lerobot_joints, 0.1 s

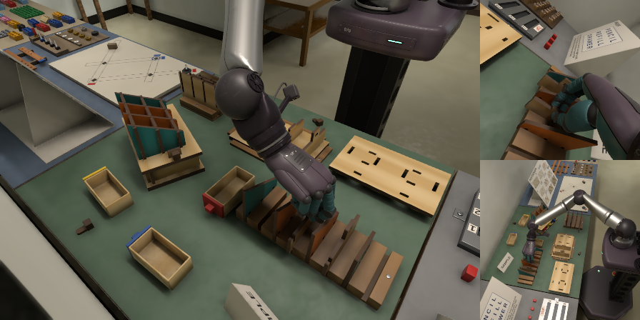R joints 35 88 70 73 -34 52 -78, 601 142 843, 0 15 -99, -1 99 15, 1, tips 14 40 124, 24 56 125, 6 56 125, -10 41 58, -22 40 52. Torso joints 711. Base. Camera 924 260 1277, -55 -47 -69, -64 77 -2
{"j1.pos": 34.7, "j2.pos": 87.8, "j3.pos": 70.4, "j4.pos": 72.8, "j5.pos": -34.5, "j6.pos": 51.9, "j7.pos": -77.7, "grip.pos": 2, "thumb_x.pos": 14.4, "thumb_y.pos": 39.9, "thumb_z.pos": 124.4, "index_x.pos": 23.9, "index_y.pos": 56.2, "index_z.pos": 124.9, "middle_x.pos": 5.8, "middle_y.pos": 56.4, "middle_z.pos": 124.9, "ring_x.pos": -10.0, "ring_y.pos": 40.9, "ring_z.pos": 57.7, "little_x.pos": -21.5, "little_y.pos": 40.2, "little_z.pos": 52.4, "t1.pos": 711.1, "forward.pos": 0.0, "left.pos": 0.0, "turn_left.pos": 0.0}

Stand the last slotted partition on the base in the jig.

{"j1.pos": 35.2, "j2.pos": 85.4, "j3.pos": 71.4, "j4.pos": 73.8, "j5.pos": -33.5, "j6.pos": 53.0, "j7.pos": -76.3, "grip.pos": 0, "thumb_x.pos": 15.6, "thumb_y.pos": 53.0, "thumb_z.pos": 119.9, "index_x.pos": 22.7, "index_y.pos": 50.1, "index_z.pos": 123.1, "middle_x.pos": 5.5, "middle_y.pos": 50.3, "middle_z.pos": 122.0, "ring_x.pos": -10.0, "ring_y.pos": 41.7, "ring_z.pos": 56.0, "little_x.pos": -21.2, "little_y.pos": 40.2, "little_z.pos": 52.4, "t1.pos": 711.2, "forward.pos": 0.0, "left.pos": 0.0, "turn_left.pos": 0.0}
